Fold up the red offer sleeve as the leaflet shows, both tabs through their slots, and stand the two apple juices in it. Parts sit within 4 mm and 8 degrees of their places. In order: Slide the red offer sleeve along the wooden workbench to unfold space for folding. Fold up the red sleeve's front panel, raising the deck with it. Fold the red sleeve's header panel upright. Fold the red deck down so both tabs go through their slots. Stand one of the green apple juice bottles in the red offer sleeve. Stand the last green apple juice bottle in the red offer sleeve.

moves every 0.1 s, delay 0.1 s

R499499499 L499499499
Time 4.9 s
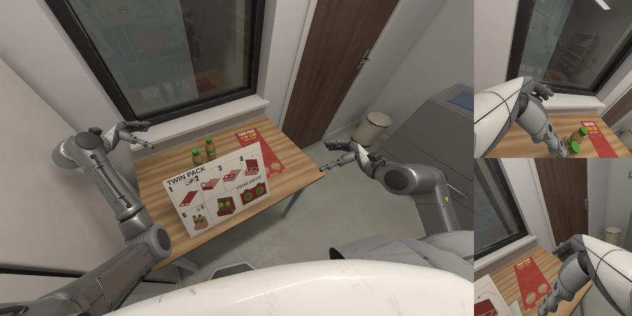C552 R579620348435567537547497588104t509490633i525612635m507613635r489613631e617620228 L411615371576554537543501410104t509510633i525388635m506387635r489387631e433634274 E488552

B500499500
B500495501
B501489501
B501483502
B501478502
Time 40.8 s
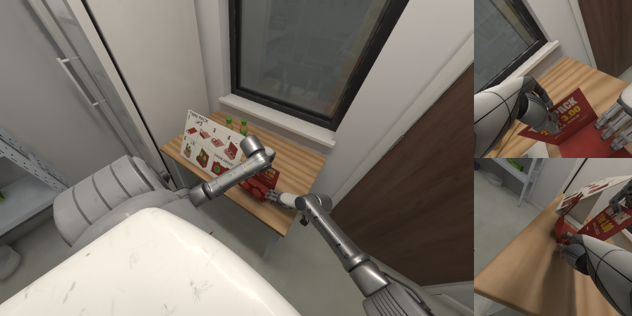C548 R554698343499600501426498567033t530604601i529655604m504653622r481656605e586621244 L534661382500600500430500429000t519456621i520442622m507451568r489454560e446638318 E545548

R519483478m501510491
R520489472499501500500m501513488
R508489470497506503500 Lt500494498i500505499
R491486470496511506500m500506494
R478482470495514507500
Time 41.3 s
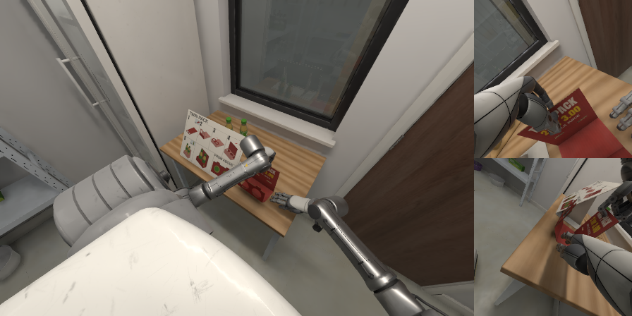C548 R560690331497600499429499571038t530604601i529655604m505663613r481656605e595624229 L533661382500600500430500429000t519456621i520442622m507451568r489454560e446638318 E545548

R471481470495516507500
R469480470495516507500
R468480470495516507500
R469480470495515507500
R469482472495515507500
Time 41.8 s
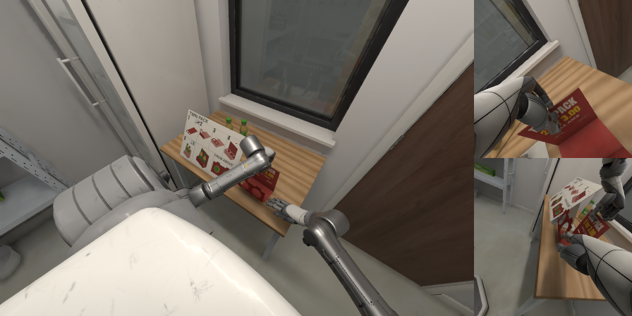C548 R544680315483598493453498588040t530604601i529655604m504666610r481656605e587635212 L534662382500600500430500429000t519456621i520442622m507451568r489454560e446638318 E545548

R466485484496512506500
R463488498497509505500
R461493516498505503500
R462498528
R464499533
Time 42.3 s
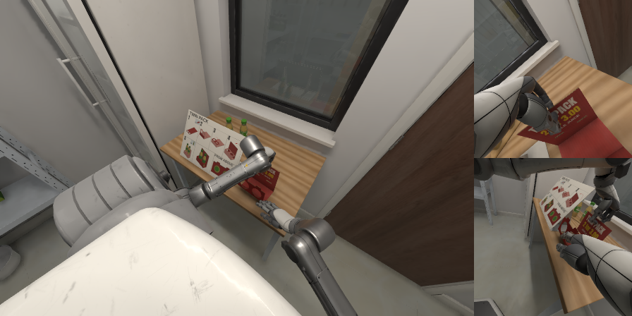C548 R525674315474596492469500595040t530604601i529655604m504666610r481656605e572641215 L534662383500600500430501429000t519456621i519442622m507451568r489454560e446638319 E545548

R466499530
R472499525
R478499519
R488499510
R496499503 Lt500494499
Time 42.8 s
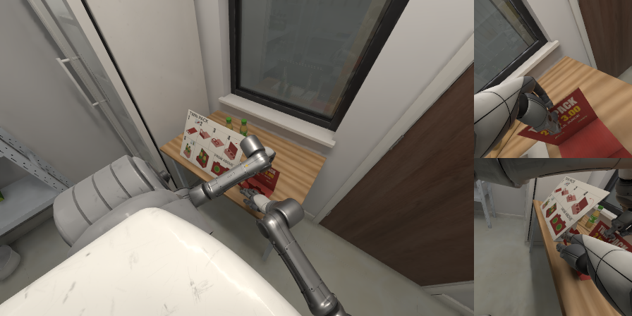C548 R510674328474596491468500595040t530604601i529655604m504666610r481656605e563639228 L534662382500600500430501429000t519456621i519442622m507451568r489454560e447638318 E545548

Lt500494499
Lt500494498
Lt500494498
Lt500494498
R503500503 L499502498t500494498
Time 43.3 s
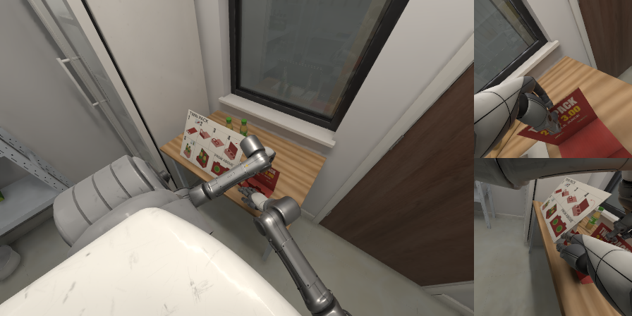C548 R510674329474596492468500595040t530604601i529655604m504666610r481656605e562639228 L534662382500600500430501429000t519456621i519442623m507451568r489454560e446638318 E545548

R509500511e508492512 Lt500494498
R514500518e518486520 L499502498t500494498
R517499521e521484522 L499502498t500494498
R519499521e516486520 Lt500494498
R520501521 Lt500494498
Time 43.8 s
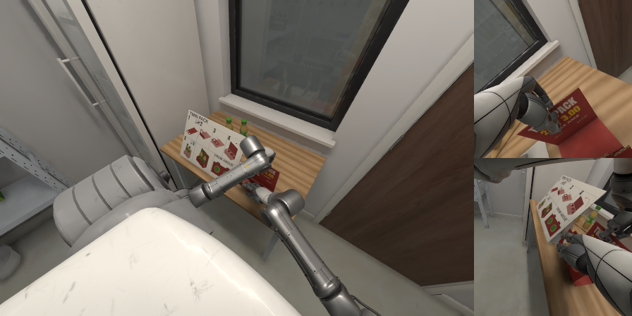C548 R517674338474596491468500595040t530604601i529655604m504666610r482656605e570633237 L534662382500600500430501429000t519456621i519442623m507451568r489454560e446638318 E545548

R519505519r499500500 Lt499494498
R517508517e507489515 Lt499494498
R514510515e511487516 Lt499494498
R512511513e511487514 Lt499494498
R509511508 Lt499494498
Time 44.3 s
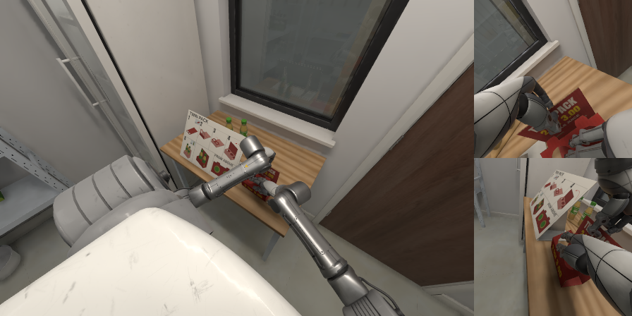C548 R525679347474596491468500595040t530604601i529655604m504666610r481657605e575627245 L534662382500600500430501429000t519456621i519442623m507451568r489454560e446638318 E545548

R503510501 Lt499494498
R499510497 L499502498t499494498
R498509497 Lt499494498
R499508498r499499502 Lt499494498
R500507499 Lt499494498
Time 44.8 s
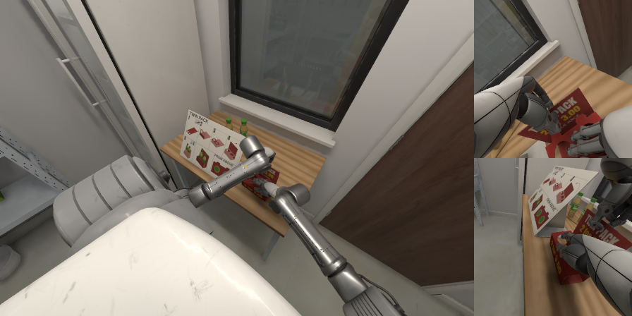C548 R526684348474596492468499595040t530604601i529655604m504666610r481658604e573627245 L534662382500600500430501429000t519456621i519442623m507451568r489454560e446638318 E545548

R501506500r498498502 Lt499494498
R501505501r498496504e503495506 Lt499494498
R501504501e506493508 Lt499494498
R502504501r497499501e506493508 Lt499494498
R503503501e504493507 Lt499494498
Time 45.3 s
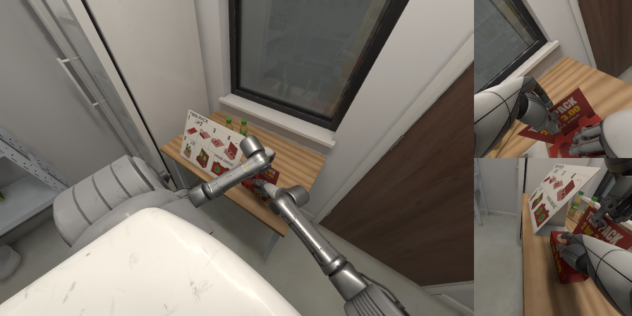C548 R526687348474596492468499595040t530604601i529655604m504666610r481656606e575626246 L534662382500600500430501429000t519456621i519442623m507451568r489454560e446638318 E545548

R504501502e502494507 Lt499494498
R504500502e501495506 Lt499494498
R504500503 Lt499494498
R504500504r499498502 L499502498t499494498
R504499504 L498502497t499494498
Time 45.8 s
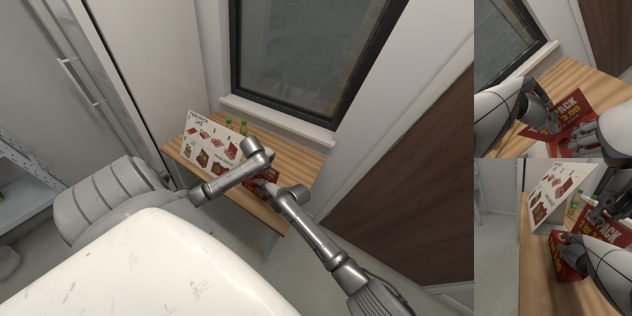C548 R528687350474596492468499595040t530604601i529655604m504666610r481657605e576624248 L534662382500600500430501429000t519456621i519442623m507451568r489454560e446638318 E545548

R504499503r498498502 Lt499495498
L497502496t499495498
L497502495t499495498
L497502496t499495498
R499498498 L498502497t499495498i501506497
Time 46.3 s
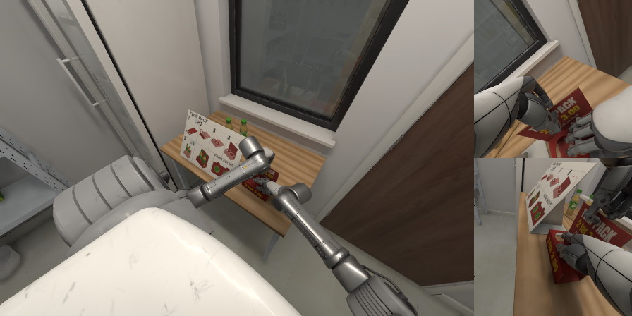C548 R529687351474596492468499595040t530604601i529655604m504666610r481656605e576623249 L533662381501600500430501429000t519455621i519442623m507451568r489454560e445638317 E545548

R499495497 Lt499495498
R497490496r498499501 L499501498t499495499
R495487493 L500499499t499495499i501506498
R494488493r501501499 Lt499495499
Lt499495498
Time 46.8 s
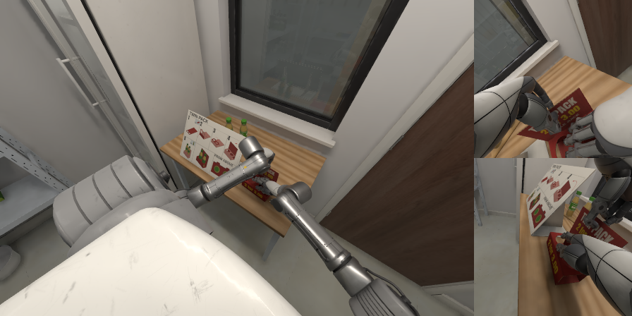C548 R528683349474596492469500595040t530604601i529655604m504666610r479655606e577624247 L533662381500600500430500429000t519456621i519442623m507451568r489454560e445638317 E545548

Lt499494498
Lt499494497
Rr501500500 Lt499494498
R500499498 Lt499495499i501504500
Lt496505507i498491509m500500502r500500501
Lt494522514i497469514m500501505r500501503
Lt492543512i497457510m500500507r500501506
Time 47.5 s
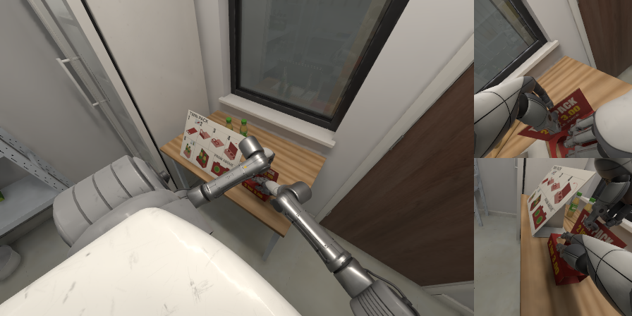C548 R527682349474596492468500595040t530604601i529655604m504666610r481656606e577624247 L533662381500600500430500429000t518458626i518436629m507452569r489454561e445638317 E545548

R500499499 L500498499t492543504i499462502m500500507r500501506
Lt496526499m500500506r500501506
Lt498515497i500490498m500501505r500501505
Lt499507499i500495499r500501504
Lt499505499
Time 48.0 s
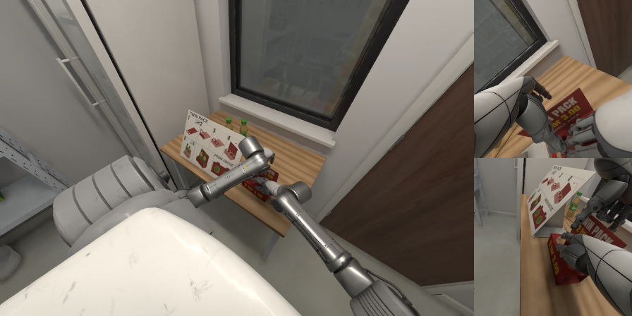C548 R527682349474596492468500595040t530604601i529655604m504666610r481656606e577624247 L532662381500600500430500429069t509506634i516389635m507453579r489456570e445638317 E545548

hold
Lt500501500
R503496492 L500491499t501495500i500503501
R508492479 L500478499t501491501i500507501
R514488466 L501465503t502489501i500509501
R518486458 L501456507501501501500i500510500
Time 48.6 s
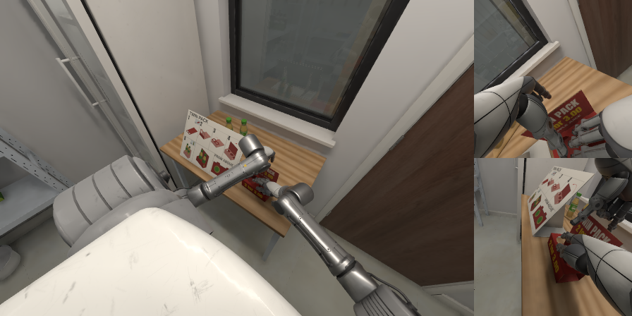C548 R530680343474596492468500595040t530604601i529655604m504666610r481656606e583626239 L533656381500600500430500429063t510502635i516394636m507453580r489456571e446637320 E545548

R520484454 L501455514502503502500t501496499i500509500
R520483453499501500500 L499457524505504504500t501494500i500510500
R520483452 L497462532507505505500t502491500i500510500
R520483452 L495469538507506505500t502490500i500511500
R520484453 L493475542507506504500t502491500i500504500
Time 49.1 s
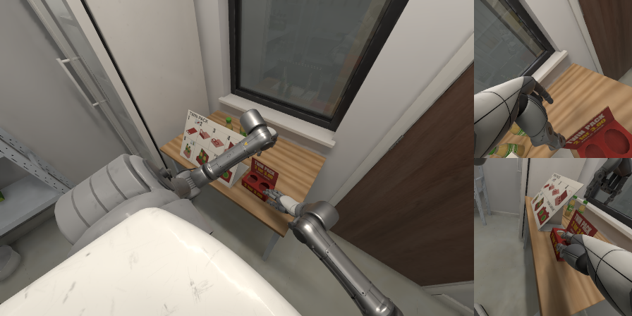C548 R540672320474596493470499595040t530604601i529655604m504666610r481656606e596629216 L532635394495600508425502434043t512491634i516410636m507453580r489456571e449626338 E545548

R519485455 L492480545507505504500t501493500i500504500
R516487460 L491485546506504504500t500498500
R513489468 L491490547506504503500t500499500
R509492478 L489493547507505503500t500499500i500501500
L488496548507505504500t500501500i500503500
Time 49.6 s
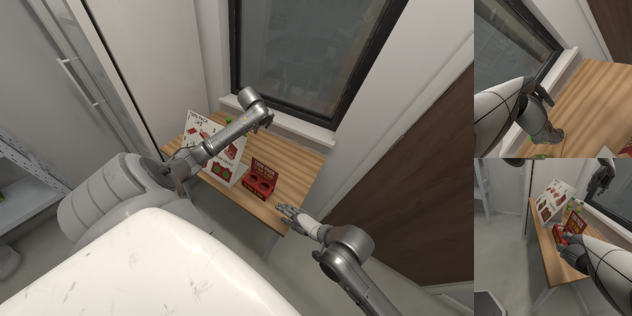C548 R548665300474596493470499595040t530604601i529655604m504666610r481656606e604626199 L527627420489597520419502441033t513484634i516416636m507453580r489456571e448614350 E545548

L487500548507505504500t500496499i500507499m500500499r500500499
L487503547507505504500t500499500i500500499m500500501r500501500
L486506545508506504500t500499500i500497500m500500501r500501500
L484508544510507505500r500500501
L484512538511507506500
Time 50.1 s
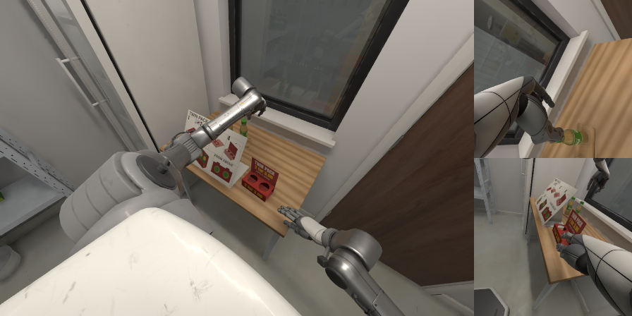C548 R549665299474596492470500595040t530604601i529655604m504666610r481656606e604625198 L520628446484593532413502450031t513482634i516417635m507453581r489457571e449604358 E545548

L484516529512508507500
L487518518511508506500
L491518508509507505500
R500499498 L495513502506505504500
L498506499
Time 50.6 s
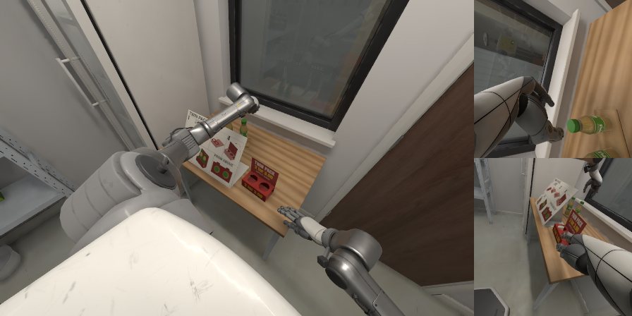C548 R549665299474596492470500595040t530604601i529655604m504666610r481656606e604625198 L514636459480584550407500462031t513482634i516416635m507453581r489457572e447604357 E545548

hold
hold
hold
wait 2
L499497497
hold
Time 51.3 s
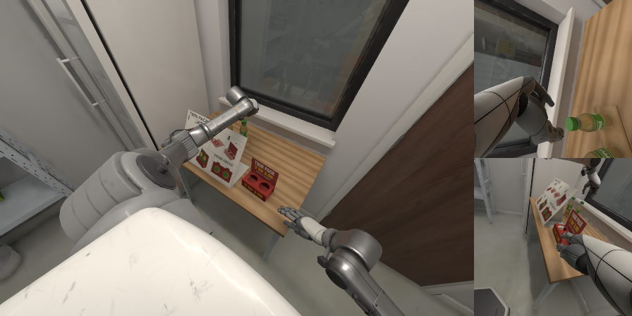C548 R549665299474596492470500595040t530604601i529655604m504666610r481656606e604625198 L513637459479583551407500463031t513482634i516416635m507453581r489457572e446604357 E545548

hold
hold
L498509504t500499500i500501500r500500499
L496520509t500493499i500506499m500500499
L495527512t500498500i500501500
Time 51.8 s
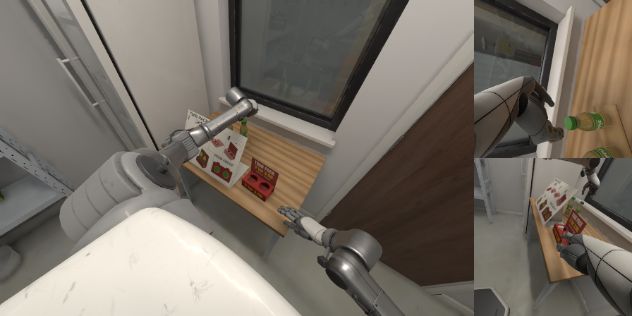C548 R549665299474596492470500595040t530604601i529655604m504666610r481656606e604625199 L512641461479583551407500463029t514480634i516418635m507453580r489457571e448604357 E545548

L495527512t500496500i500504500
L495523510501500500500t500502500i500499500
L496518508m500500501
L496514507
L497511505
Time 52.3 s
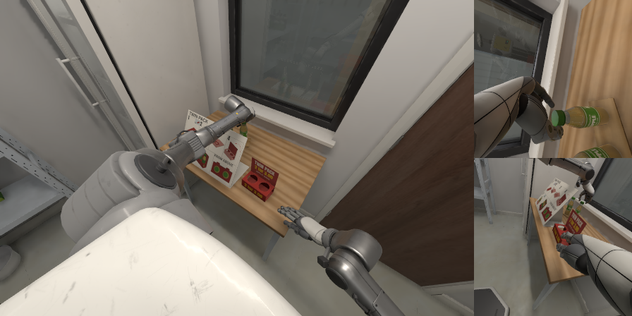C548 R549665299474596492470500595040t530604601i529655604m504666610r481656606e604625198 L510653468479583552407500463028t514480634i516419635m507453580r489457571e454604358 E545548

L499505502
hold
L499498499
Lt500499500
Lt501496500i500504500
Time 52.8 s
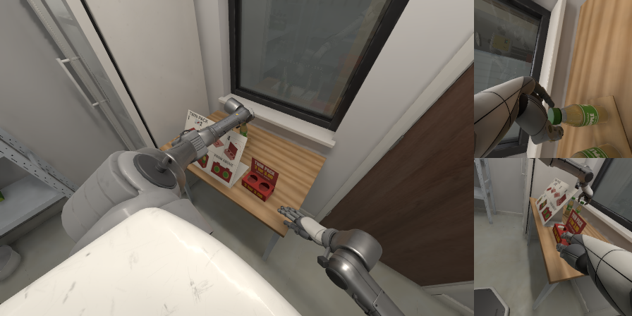C548 R549665299474596492470500595040t530604601i529655604m504666610r481656606e604625198 L509655469479583552407500463028t514480634i516419635m507453581r489457571e455604358 E545548

L500498498
Lt501496500
Lt501497500i500503500
Lt501497500i500503500
Lt501497500i500504500
Lt501497500
Lt501497500i500504500
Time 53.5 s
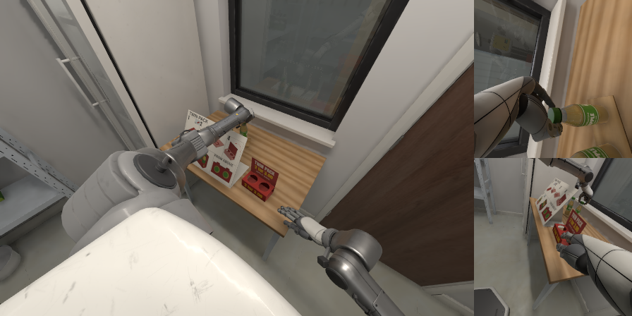C548 R549665299474596492470500595040t530604601i529655604m504666610r481656606e604625198 L509655469479583552407500463018t515473634i517425635m507453581r489457571e455604358 E545548

Lt500501500i500501500
Lt500493498i501508498m500500498r500500499
Lt501485496i502515496m500500496r500500497
Lt502480494i503520494r500500497
Lt501481495m500500497r500500497
Lt501480495m500500497r500500497
Lt502481495m500500497r500500497
Lt502481494m500500497r500500497
